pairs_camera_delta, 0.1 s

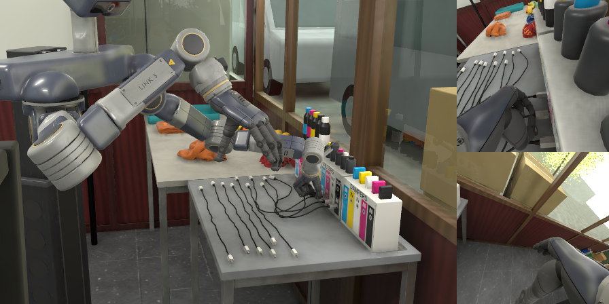R 38 14 1027, 0 96 28, 95 9 -30, 96, tips 15 -12 123, 21 106 124, 4 106 125, -13 107 122, -28 104 102. L 305 163 1820, 38 88 28, 47 8 -88, 0, tips 14 -38 107, 19 -52 108, 7 -46 62, -10 -43 56, -22 -42 51. Base. Camera 692, 0 -96 -28

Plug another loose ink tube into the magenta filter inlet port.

R: position x=+1 y=+0 z=+0 | L: position x=+8 y=-4 z=-1 rotation rx=+0.6 ry=+1.0 rz=-1.5 grip=+1 thumb thumb_x=+8 thumb_y=-26 thumb_z=-19 index index_x=+6 index_y=+24 index_z=-20 middle middle_x=+0 middle_y=+0 middle_z=+0 ring ring_x=+0 ring_y=-1 ring_z=-1 little little_x=+0 little_y=+0 little_z=+0 | base forward=+0 left=+0 turn_left=+0.0
